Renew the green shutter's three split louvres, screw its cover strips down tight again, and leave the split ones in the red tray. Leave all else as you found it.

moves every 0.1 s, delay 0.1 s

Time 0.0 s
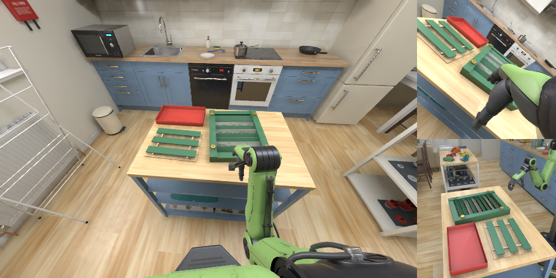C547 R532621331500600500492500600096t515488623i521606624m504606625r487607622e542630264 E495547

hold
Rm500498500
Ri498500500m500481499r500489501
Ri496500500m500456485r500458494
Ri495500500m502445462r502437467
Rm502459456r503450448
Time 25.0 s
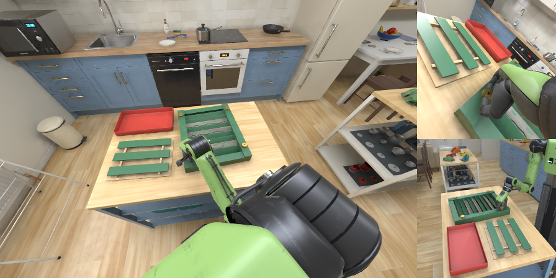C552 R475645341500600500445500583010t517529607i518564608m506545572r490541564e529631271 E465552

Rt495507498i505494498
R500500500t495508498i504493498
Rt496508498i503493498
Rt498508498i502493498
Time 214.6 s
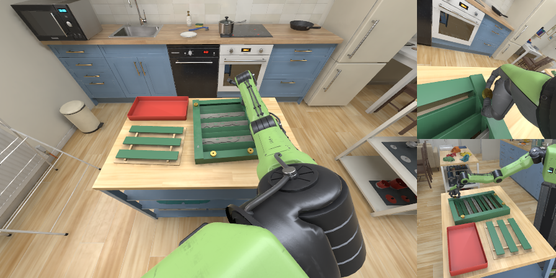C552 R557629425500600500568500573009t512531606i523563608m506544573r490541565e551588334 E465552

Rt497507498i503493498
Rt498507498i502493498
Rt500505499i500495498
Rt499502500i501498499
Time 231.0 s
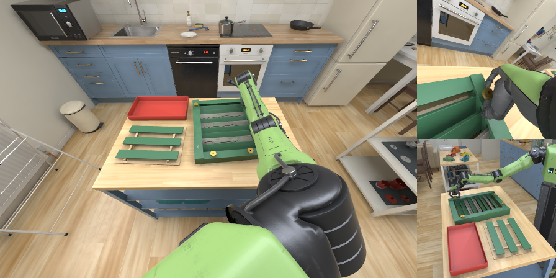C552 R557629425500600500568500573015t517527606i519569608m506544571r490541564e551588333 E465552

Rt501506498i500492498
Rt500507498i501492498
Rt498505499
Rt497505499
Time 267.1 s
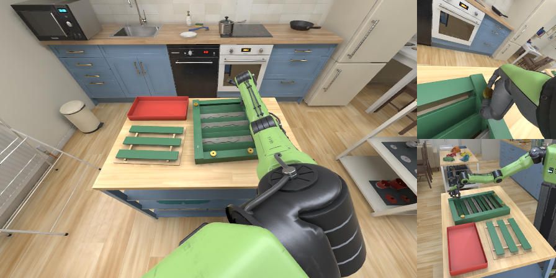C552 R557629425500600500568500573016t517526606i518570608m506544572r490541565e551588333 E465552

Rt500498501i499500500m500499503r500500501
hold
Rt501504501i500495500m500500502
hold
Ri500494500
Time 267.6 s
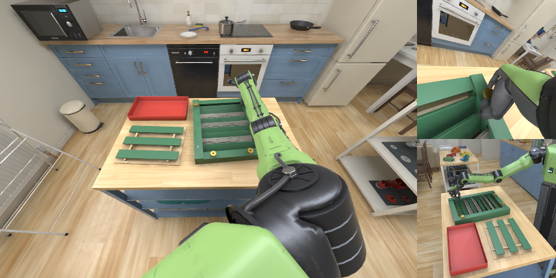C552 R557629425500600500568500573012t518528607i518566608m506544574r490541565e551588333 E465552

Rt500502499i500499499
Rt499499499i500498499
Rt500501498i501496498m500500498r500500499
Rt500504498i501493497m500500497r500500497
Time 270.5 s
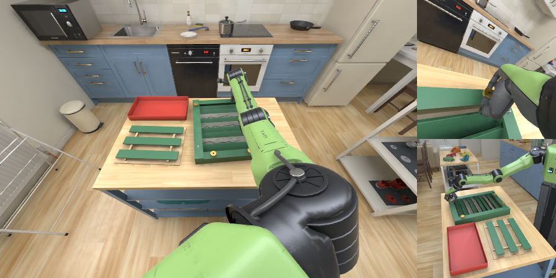C552 R540629434500600500542499591010t518530606i518564608m506545563r490543555e540583338 E465552

R500507500500499500500
hold
R500501500t500503499i501494497
Rt500501499i500498499
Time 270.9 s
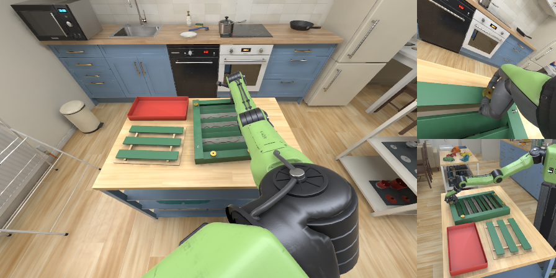C552 R540632434500600500541500591010t518529606i518564608m506545563r490543555e539583338 E465552

Rt500499500i500501500
Rt500498500i500502501
Rt500496500i500503500
Rt499495501i499504500
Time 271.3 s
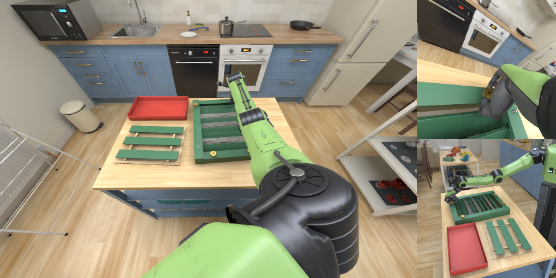C552 R540632434500600501541499591013t518528607i518565608m506545563r490543555e539583338 E465552

Rt498492501i498510500m500499505r500498505
Rt498495500i498510500m500498507r500499505
Rt499496499i499508499m500498508r500499505
Ri500503499m500500506r500499506
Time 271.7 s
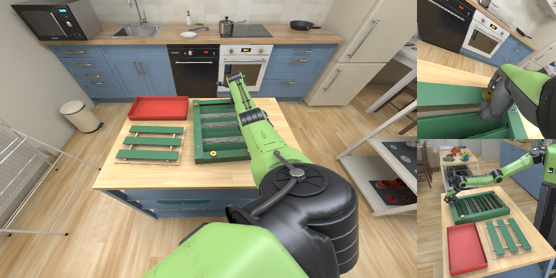C552 R540632434500600500541500591024t517520607i516575608m506543568r490542560e539583338 E465552

Rt500500499i500498500m500501504
Rr500499504
Rt500501500
Ri500498500m500500501
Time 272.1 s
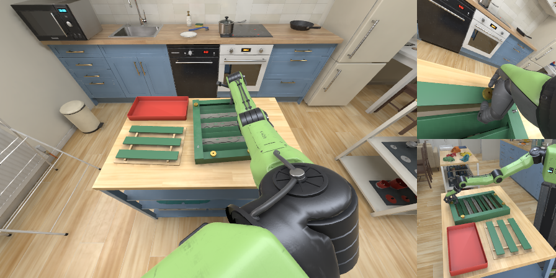C552 R540632434500600500541500591024t517520606i516574608m506544574r490540566e539583338 E465552

hold
R500499500
R499496500
R499491500500501500500
R500486500
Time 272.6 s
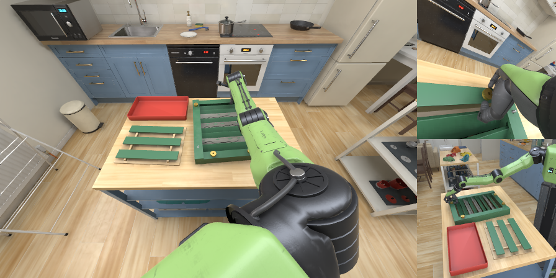C552 R540630434500600500541500591023t516521606i516573608m506544574r490540566e540583338 E465552

R497483499499500500500
R478485494499495499500
R456489488498490499500
R445491485498487499500
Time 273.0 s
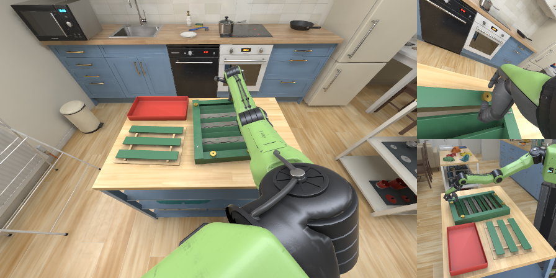C552 R531624432501600499535501594023t516521606i516573608m506544574r490540566e537585337 E465552

R445490485499486499500
R445491485500486500500
R445491485500486501500
R445491485500485501500
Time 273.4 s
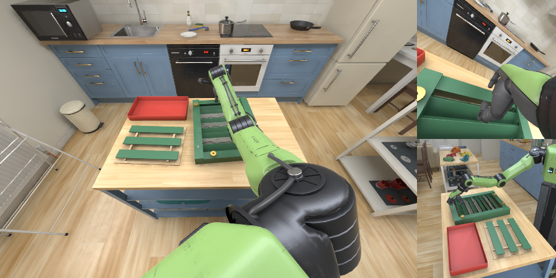C552 R508620425502600499516501599023t516521606i516573608m506544574r490540566e529590334 E465552

R445491485500485501500
R449491487500487501500
R456492489500489502500
R467495491500491501500
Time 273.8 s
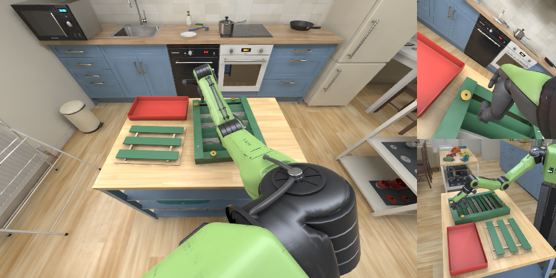C552 R488617420501600500497500600023t516521606i516573608m506544574r490540566e519591332 E465552

R478497494501494501500
R488498497
hold
R499500500
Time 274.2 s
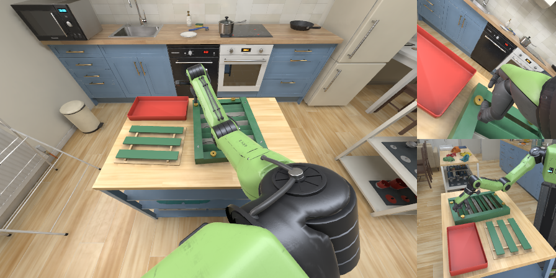C552 R482616418500600500491500600023t517521606i516573608m506544574r490540566e516592331 E465552

hold
R500501500
R501510500
R501519501
R501524501
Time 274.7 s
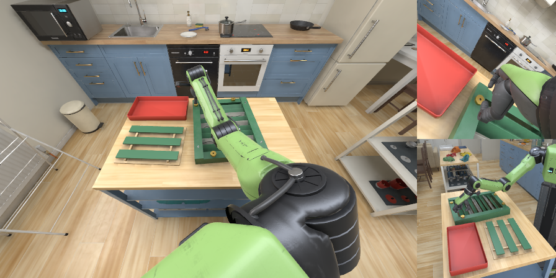C552 R483620418500600500491500600023t517521606i516573608m506544574r490540566e517593331 E465552

R500524500
R500519499500499500500
R500514499
R500507500
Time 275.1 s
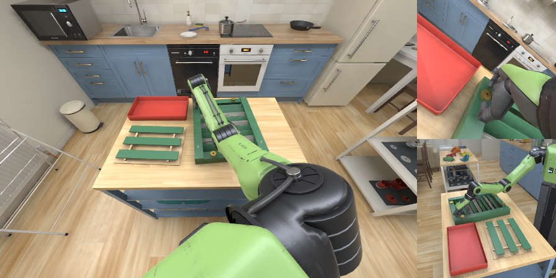C552 R483628418500600500491500600023t517521606i516573608m506544574r490540566e517595329 E465552

R500502500500500500500
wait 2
Rt500503500i500495500
hold
Rt501504500i501495500
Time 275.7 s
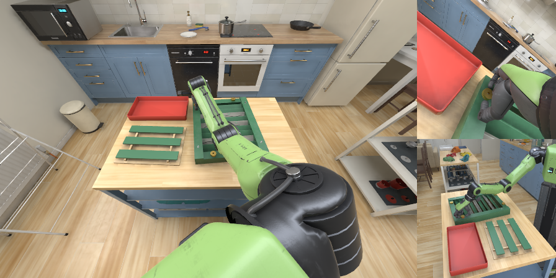C552 R483629418500600500491500600019t516523606i517569608m506544574r490540566e517596329 E465552

Rt501503500i501495500
Rt501503500i501495500
Ri499500500
Rt500503500i500501500
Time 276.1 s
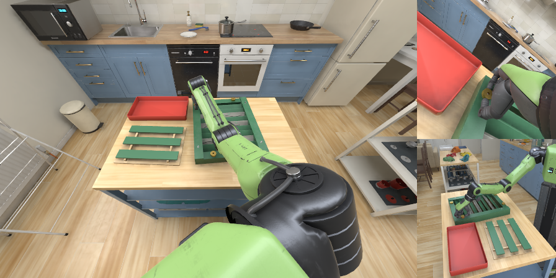C552 R483628418500600500491500600014t518527606i517566608m506544574r490540566e517595329 E465552

Rt500503500
Rt500504500
Rt500500499i500498499
Rt500501499i500496498m500500498r500500498
Rt500500499i500497499m500500497r500500497
Rt500501500m500500497
Ri500498500m500500497r500501498
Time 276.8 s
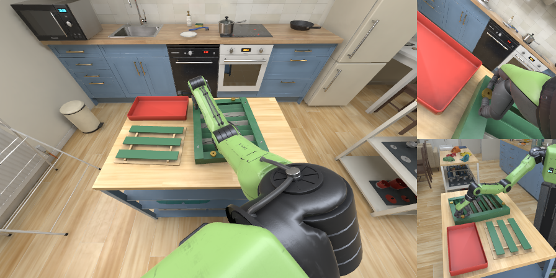C552 R483629418500600500491500600012t517528606i517566607m506544572r490540563e517596329 E465552

Rt500502500m500500497r500501498
Ri500497499r500501498
hold
Rt500502499m500500499r500500499
hold
Rr500500499
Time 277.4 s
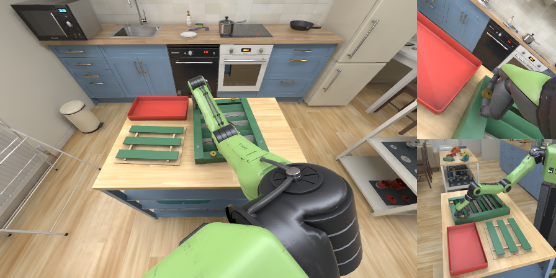C552 R483629418500600500491500600011t517528606i517566608m507544567r490541560e517595329 E465552

Rm500500499
hold
R500500500t500502499i500496499
hold
Rm500500499r500501499
Rt500503499
Rt500502499i500499499m500500502r500500501
Rt500498500i500504500m500500503r500499503
Rt500497500i500505500m500500504r500499504
Rm500500503
Rr500500502
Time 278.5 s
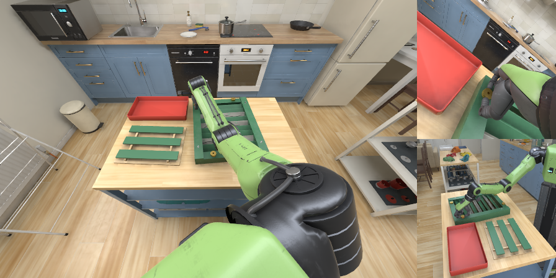C552 R483629418500600500491500600015t517526606i517569608m507544570r490541562e517596329 E465552

Rm500500502r500500502
Rt500501500i500499500
Rt500503499i500496499m500500502
Rt500505499i500493499r500500501
Rt500507499i501492499
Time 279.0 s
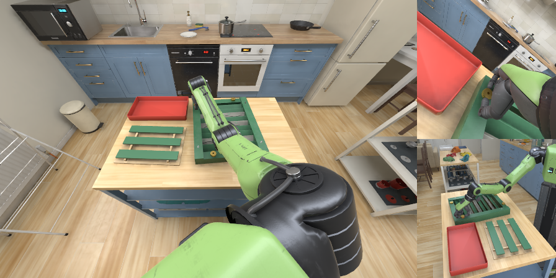C552 R483629418500600500491500600013t517528605i517567607m506543573r490541565e517595329 E465552

Rt499506499i501493499r500500501
Rt498505499i502494499m500501501
Rt497505498i503494498
Rt496506498i504494498r500500501
Rt496507498i504494498
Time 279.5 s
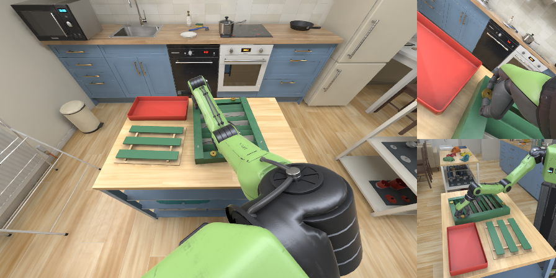C552 R483628418500600500491500600011t515529606i520565608m506544574r490541566e517595329 E465552

Rt495507498i504493497
Rt496508499i503493498
Rt497508499i502493498
Ri501493498
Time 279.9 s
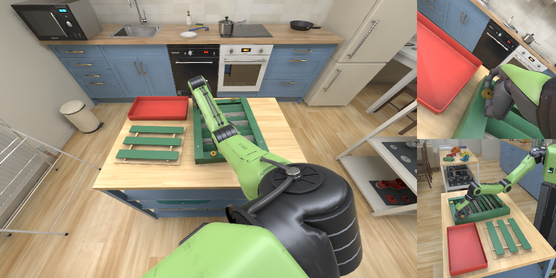C552 R483628418500600500491500600007t508532606i526563608m506544574r490541567e517596329 E465552

Rt497501500i503499500
Rt496497500i504502500
Ri503504500
Rt500496500i499505500
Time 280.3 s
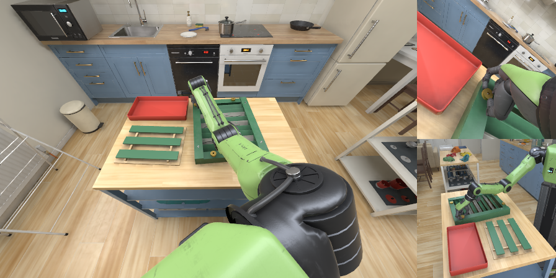C552 R483629418500600500491500600007t504532606i531562608m506544574r490541567e517596329 E465552

Rt507496500i493506500
Rt512496500i489505500
Rt513497500i489503500
Rt508500499i493499499
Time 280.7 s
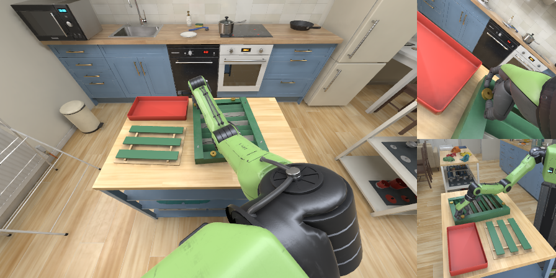C552 R483629418500600500491500600015t512527606i522569608m506544574r490541567e517595329 E465552

Rt503503499i497495499
Rt501507498i500492498
Rt499507499i501492499
hold
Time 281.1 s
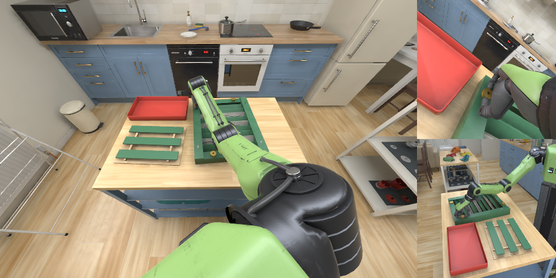C552 R483629418500600500491500600012t518529606i518566607m507544574r490541567e517595329 E465552

Rt497505498i502495498
Rt496506498i503494498
Rt495506498i504494498
Rt496507498i505494498
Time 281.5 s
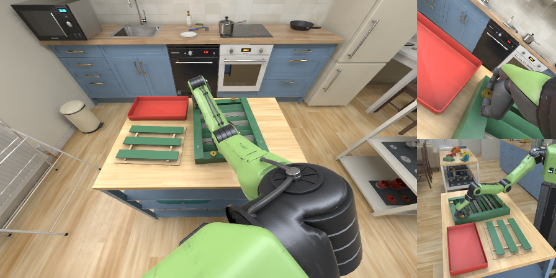C552 R483628418500600500491500600010t514529606i520565608m507544574r490541567e517595329 E465552

Rt496507498i504493498
Rt497508498i503493498
Ri502493498
Rt497502500i503499500
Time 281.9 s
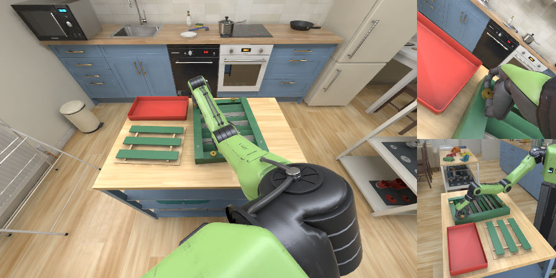C552 R483628418500600500491500600006t507532606i527562608m507544574r490541567e517596329 E465552

Rt496499500i503502500
Rt495497500i503504500
Rt499496500i501504500
Rt505496500i496505500
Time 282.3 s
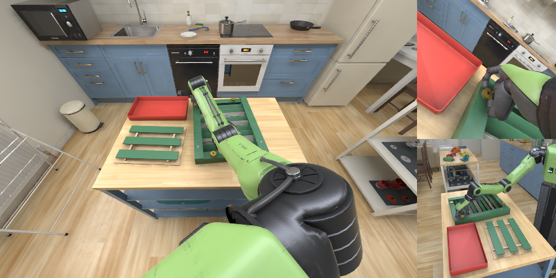C552 R483629418500600500491500600008t503531606i531564608m507544574r490541567e517595329 E465552

Rt511496500i490505500
Rt513497500i488504500
Ri491501500
Rt505502499i496497499
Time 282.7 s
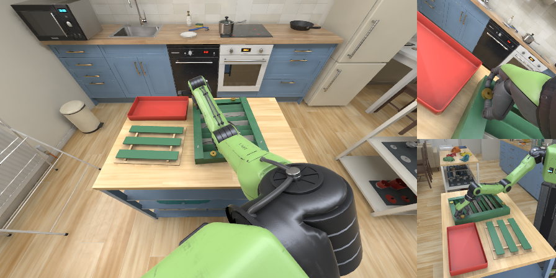C552 R483629418500600500491500600016t515527606i520569608m507544574r490541567e517595329 E465552

Rt501505499i499493499
Rt501507499i501492499
Rt499506499i501494499
Rt498505499
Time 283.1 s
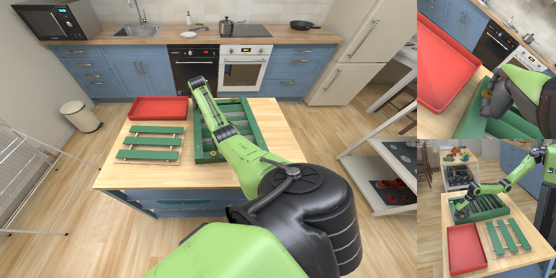C552 R483628418500600500491500600011t517529606i518565608m507544574r490541567e517595329 E465552

Rt497505498i503494498
Rt496506498i504494498
Rt496506498i505494498
Rt496507499i504494498
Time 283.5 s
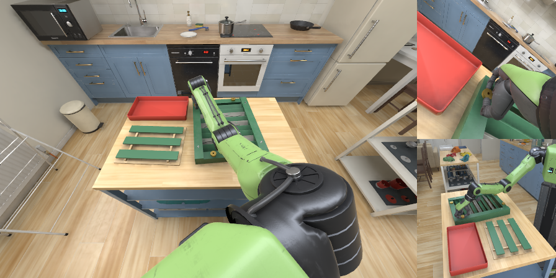C552 R483628418500600500491500600010t513530606i522564608m507544574r490541567e517595329 E465552

Rt496507499i503493498
Rt497507499i502493498
Rt499507498
Rt497500500i503500500
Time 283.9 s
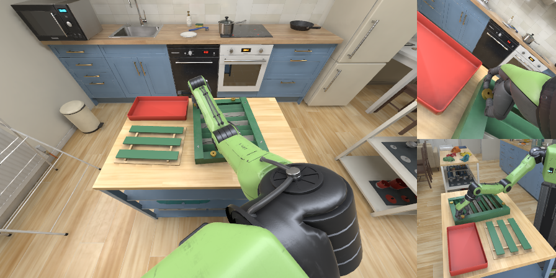C552 R483628418500600500491500600005t507533606i528561608m507544574r490541567e517595329 E465552

Rt496497500i504504500
hold
Rt502496500i498505500
Rt508496500i492505500
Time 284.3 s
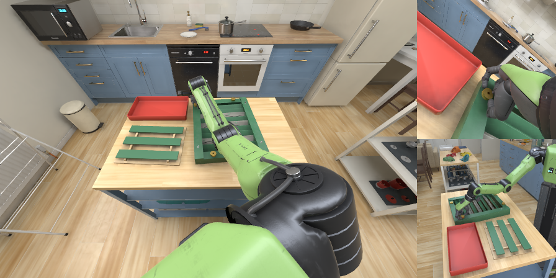C552 R483629418500600500491500600009t503530606i532564608m507544574r490541567e517595329 E465552

Rt513496500i488505500
Rt511498500i489503500
Rt507500499i494499499
Rt503504499i498494499
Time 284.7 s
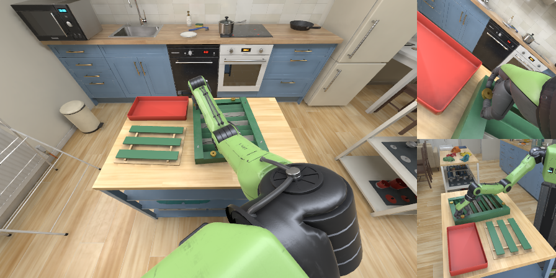C552 R483629418500600500491500600016t516526606i519570608m507544574r490541567e517595329 E465552

Rt500507499i500491499
Rt499506499i501493499
Rt498505499
Rt498505498i503495498
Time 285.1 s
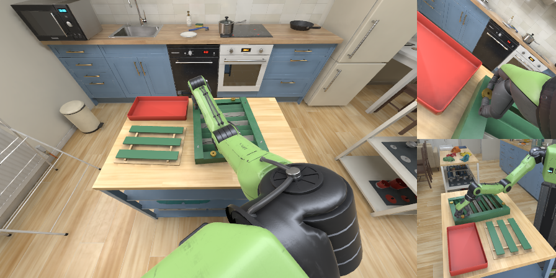C552 R483628418500600500491500600011t517529606i518565608m507544574r490541567e517595329 E465552

Rt497505498i504494498
Rt496506498i504494498
Rt495507498i504494498
Rt495507499i503494498
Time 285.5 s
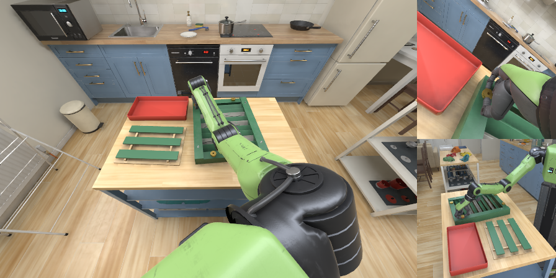C552 R483628418500600500491500600009t513530606i523564608m507544574r490541567e517595329 E465552

Rt497508499i503493498
Rt498507498
Rt497501500i503499500
Rt496498500i503502500
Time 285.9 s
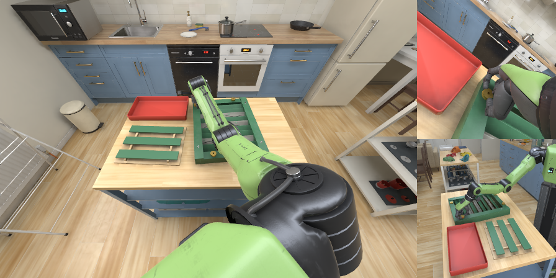C552 R483628418500600500491500600005t507533606i528561608m507544574r490541567e517596329 E465552

Rt496496500i503504500
Rt499496500i500505500
Rt506496500i495506500
Rt512496500i490505500
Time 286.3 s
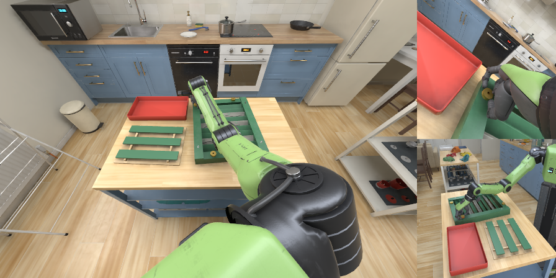C552 R483629418500600500491500600011t503529606i530565608m507544574r490541567e517595329 E465552

Rt513497500i488504500
Rt509500500i492500500
Rt504503499i497496499
Rt501506499i500492499
